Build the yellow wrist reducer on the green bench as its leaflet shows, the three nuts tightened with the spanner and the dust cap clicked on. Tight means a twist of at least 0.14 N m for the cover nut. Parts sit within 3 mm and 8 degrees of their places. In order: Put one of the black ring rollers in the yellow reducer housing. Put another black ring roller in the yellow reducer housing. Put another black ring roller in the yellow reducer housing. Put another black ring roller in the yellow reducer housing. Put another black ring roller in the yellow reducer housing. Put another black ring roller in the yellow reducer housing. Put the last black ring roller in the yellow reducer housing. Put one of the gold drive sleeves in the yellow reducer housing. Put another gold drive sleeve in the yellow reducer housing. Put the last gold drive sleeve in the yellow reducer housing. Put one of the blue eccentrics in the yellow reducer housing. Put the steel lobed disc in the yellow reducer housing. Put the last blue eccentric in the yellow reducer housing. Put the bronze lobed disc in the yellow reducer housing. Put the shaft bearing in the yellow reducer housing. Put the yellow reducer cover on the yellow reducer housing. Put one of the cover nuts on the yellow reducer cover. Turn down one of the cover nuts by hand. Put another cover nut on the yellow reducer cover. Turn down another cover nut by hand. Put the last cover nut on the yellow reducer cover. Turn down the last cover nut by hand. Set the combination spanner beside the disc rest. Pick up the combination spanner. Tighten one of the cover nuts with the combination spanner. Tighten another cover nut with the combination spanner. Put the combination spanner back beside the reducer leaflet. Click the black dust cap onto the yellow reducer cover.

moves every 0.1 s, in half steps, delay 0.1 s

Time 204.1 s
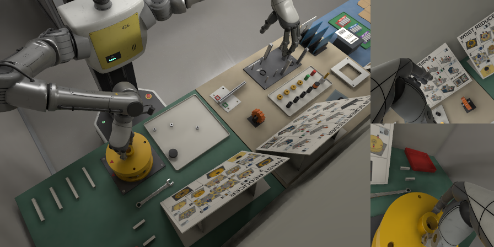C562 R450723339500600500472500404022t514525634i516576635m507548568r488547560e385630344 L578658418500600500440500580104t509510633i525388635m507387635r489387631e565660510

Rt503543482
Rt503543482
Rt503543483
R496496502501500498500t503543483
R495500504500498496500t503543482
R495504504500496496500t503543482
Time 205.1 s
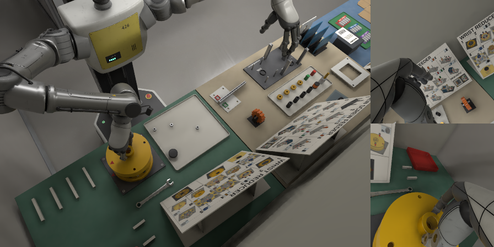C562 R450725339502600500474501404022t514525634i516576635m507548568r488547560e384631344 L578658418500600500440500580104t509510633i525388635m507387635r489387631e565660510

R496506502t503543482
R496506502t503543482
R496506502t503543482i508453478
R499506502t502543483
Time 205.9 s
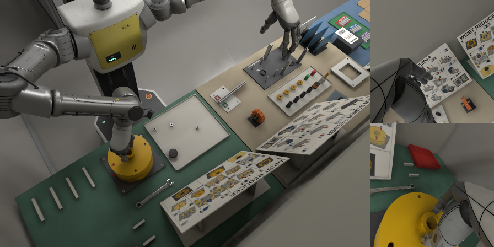C562 R450730340502600500474501404022t514525634i517576635m507548568r488547560e386634342 L578658418500600500440500580104t509510633i525388635m507387635r489387631e565660510

R497506501t502543482
R496506502t502543482
R496506502t502543482
R497506501t502543482
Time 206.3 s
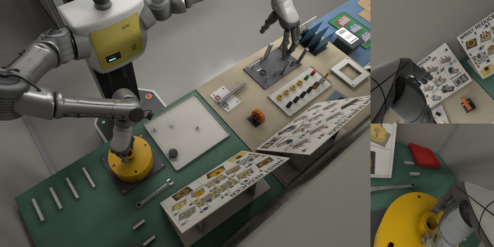C562 R450733339502600500474501404022t514525634i517576635m507548568r488547560e387635342 L578658418500600500440500580104t509510633i525388635m507387635r489387631e565660510

R499506502t502543482
R499506502t502543482
R499506502t502543482
R497506501t502543482
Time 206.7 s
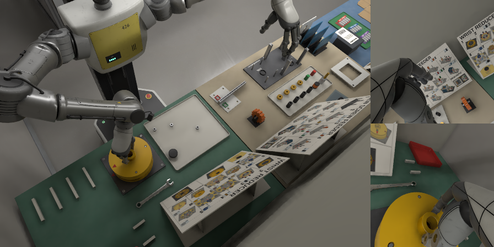C562 R450735340502600500474501404022t514525634i517576635m507548568r488547560e388637341 L578658418500600500440500580104t509510633i525388635m507387635r489387631e565660510

R496504502t502543482
R496504502t502543482
R496506502t502543482
R497504501t502543482
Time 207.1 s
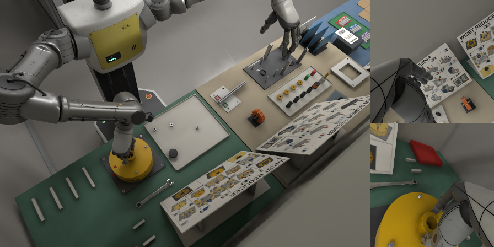C562 R450737340502600500474501404022t514525634i517576635m507548568r488547560e389638340 L578658418500600500440500580104t509510633i525388635m507387635r489387631e565660510

Rt502543482
Rt502543482
Rt502543482
Rt502543482
R497500501t500523494i503474493
Rt500501500i500499500
Rt500499500i500501500
hold
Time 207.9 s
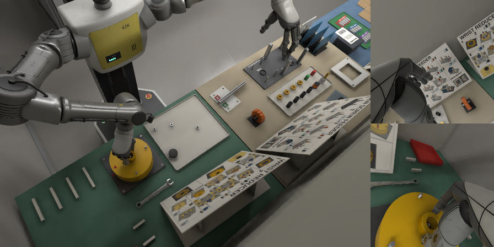C562 R450738340502600500474500404024t514523634i516578636m507548568r488547560e390638340 L578658418500600500440500580104t509510633i525388635m507387635r489387631e565660510

Ri501500500
Rt500500499i500501500
Rt499496500i500504500m500500501
Rt499492500i500508500m500499506r500498505
Rt499495500i500509499r501497507
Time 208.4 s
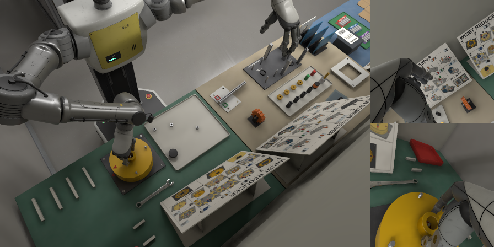C562 R450738340502600500474501404028t514520634i516581636m507548569r488547560e390638340 L578658418500600500440500580104t509510633i525388635m507387635r489387631e565660510

Rt500499500i500508499m500500507r501497507
R499490502i500503499m500500506r500499506
R501472505i500498500m500500505e498482508
R507462523500498500500t501504501i500496501m500500504r500500503e508474514
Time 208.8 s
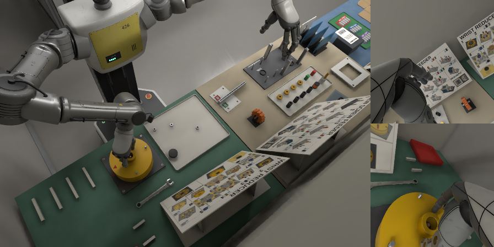C562 R450736340502600500474501404035t513517634i516588635m507547578r489544570e389637341 L578658418500600500440500580104t509510633i525388635m507387635r489387631e565660510

R519462549500494500500t501507501i500493501m500500502
R534472572500492500500t502509500i500491500
R543486584499490502500t502509500i500489500
R546498591499488502500t501504500i500489500
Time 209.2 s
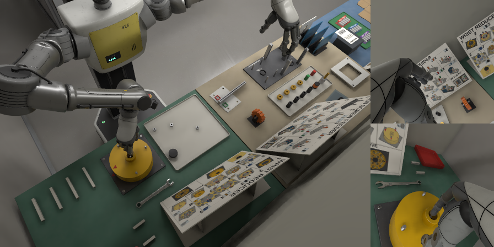C562 R456731353502600500479500402020t515526634i516578635m507547580r489544571e399632345 L578658418500600500440500580104t509510633i525388635m507387635r489387631e565660510

R543500591502488501500t501502500i500495500e590494533
R541504590502488501500t501503500i500496500e585496533
R538510584502488501500t501510498i501490498m500500499r500500499e584506532
R532526571502490501500t500501500i500499500m500499500r500500501
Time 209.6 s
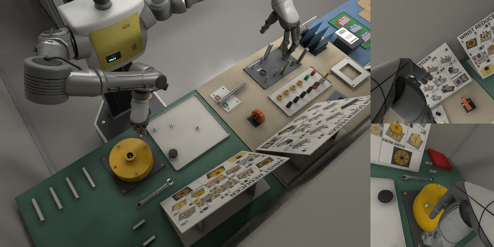C562 R466732372500600500487500401011t515532634i517570635m507547580r489544571e417631352 L578658418500600500440500580104t509510633i525388635m507387635r489387631e565660510

R522546548t500499500i499501500m500500501r500500501
R511556528m500500501
R503552511
R498534503r500500499
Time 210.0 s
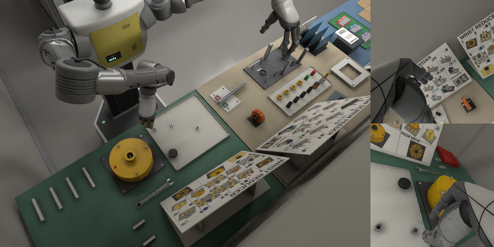C562 R469742379499600500490500401012t515531634i516570635m507547581r489544572e429639354 L578658418500600500440500580104t509510633i525388635m507387635r489387631e565660510

R497514501
hold
hold
hold
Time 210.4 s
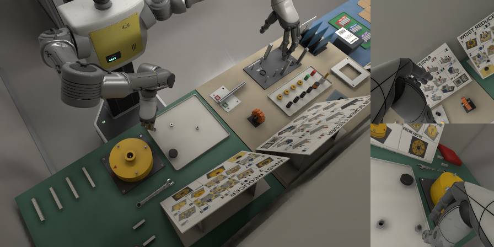C562 R469744379500600500490500401012t515531634i516570635m507547581r489544571e430640354 L578658418500600500440500580104t509510633i525388635m507387635r489387631e565660510

R501512498498496499500
R503524495498492499500
R503532495500492500500
R502534497
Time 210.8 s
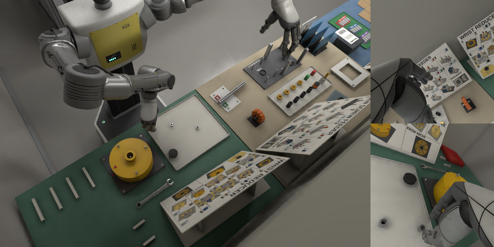C562 R470748378500600500493500400012t515531634i516570635m507547581r489544571e431642354 L578658418500600500440500580104t509510633i525388635m507387635r489387631e565660510

R498532499
R497526501
R497516501
hold
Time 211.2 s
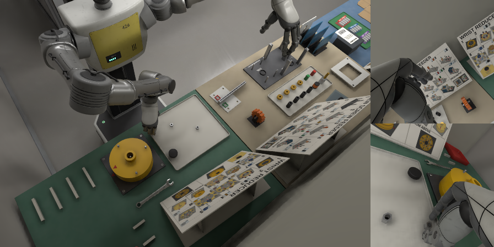C562 R470754378500600500494500400012t515531634i516570635m507547581r489544571e434647353 L578658418500600500440500580104t509510633i525388635m507387635r489387631e565660510

R497500501
Rt500503500i500498500
Rt501504500i501496500
hold
Rt501504500i501495500
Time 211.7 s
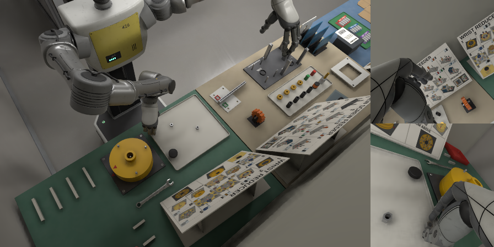C562 R470754378500600500494500400007t516534634i517568635m507547581r489544571e434648353 L578658418500600500440500580104t509510633i525388635m507387635r489387631e565660510

Ri500496500
Rt500503500i500495500
Rt500503500i500495500
Rt501503500i501494500
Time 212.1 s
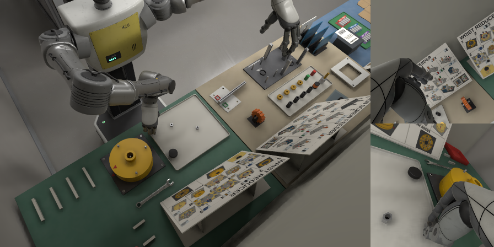C562 R471754378500600500494500400003t516537634i517565636m507547581r489544571e434648353 L578658418500600500440500580104t509510633i525388635m507387635r489387631e565660510

Rt500501500i501497499
Rt500505498i501493497m500500498r500500499
Rt501509497i502489496m500500496r500500497
Rt501511496i502489496r500500497
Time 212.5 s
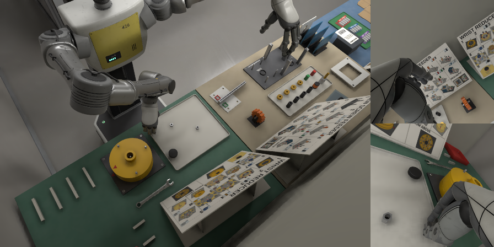C562 R471754378500600500494500400001t516538634i517563635m507547579r489544570e434648353 L578658418500600500440500580104t509510633i525388635m507387635r489387631e565660510

R497490501t501511497m500500497r500500497
R497470501t501511497m500500497r500500497
R497442501t501510497m500500497r500500497e475454506
R496416500t501511497m500500497r500500497
